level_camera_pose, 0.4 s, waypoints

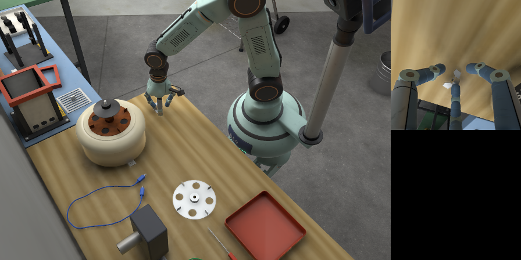R -99 922 871, 0 100 0, -82 0 -57, 42, tips 0 -29 146, 25 14 147, -25 14 146. Base. Camera 955, 3 77 64, 100 -4 0
R475730468500600500418500443042t500500500i500500500m500500500 B500500500

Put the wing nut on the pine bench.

R470731465
